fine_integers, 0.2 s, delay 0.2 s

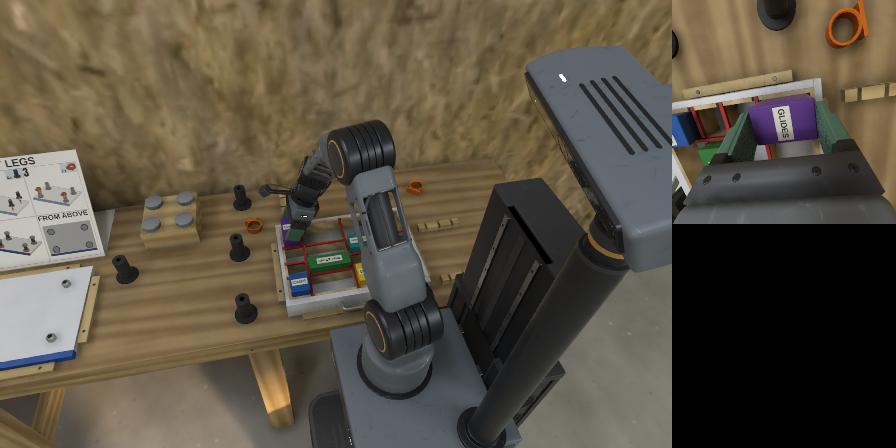R 222 -434 92, 38 0 -92, 0 -100 0, 70. Base. Camera 257 387 957, -13 -67 -73, -98 20 -1
22212,-43365,9186,-30802,-45,-6146,7050,0,0,0

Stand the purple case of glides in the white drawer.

22190,-43428,6993,-30817,84,-6146,6155,5,-1,-4
